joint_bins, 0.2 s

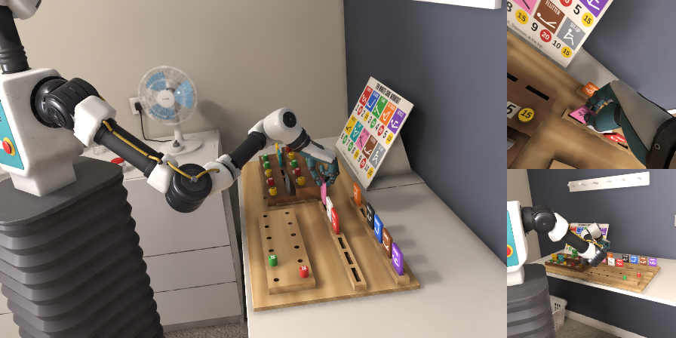R joints 15 45 87 17 -78 48, 469 -577 1008, 0 0 -100, 64 -77 0, 3, tips 15 37 124, 24 56 126, 6 55 126, -10 40 62, -21 39 56. Torso joints 457. Base. Camera -555 -1158 1574, 71 58 -39, 58 -80 -12

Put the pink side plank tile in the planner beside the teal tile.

146 119 138 120 103 122 0 128 128 128 128 128 128 128 128 128 128 128 127 127 128 127 128 128 128 128
